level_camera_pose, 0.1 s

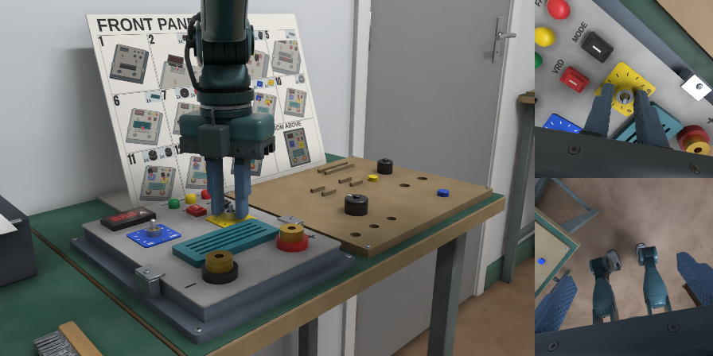R 527 -1 836, 0 100 0, 99 0 15, 110. L -51 232 616, 0 100 0, 93 0 -37, 24. Base. Camera 269, 0 30 95, 100 1 0
R632500459500600500599500515110 L487558404500600500593500463024 B500500500

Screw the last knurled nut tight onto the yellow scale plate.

L487558404500600500592500462000
